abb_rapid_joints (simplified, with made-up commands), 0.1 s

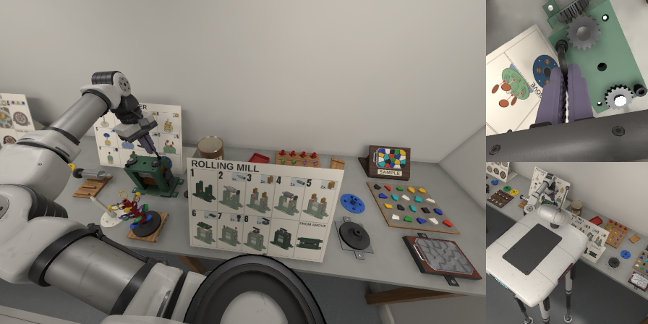R joints -87 104 86 78 73 99 114, 640 410 1068, -2 -7 -100, -96 29 0, 5. Torso joints 666. Base. Head 9 46. Camera 250 12 1459, 69 10 -72, 15 -99 0
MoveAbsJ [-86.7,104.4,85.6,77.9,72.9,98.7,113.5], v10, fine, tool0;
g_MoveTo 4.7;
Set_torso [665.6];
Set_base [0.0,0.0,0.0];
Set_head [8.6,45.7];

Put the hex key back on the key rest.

MoveAbsJ [-88.1,105.6,85.1,81.3,74.5,96.9,111.8], v150, fine, tool0;
g_MoveTo 0.0;
Set_head [8.4,45.7];
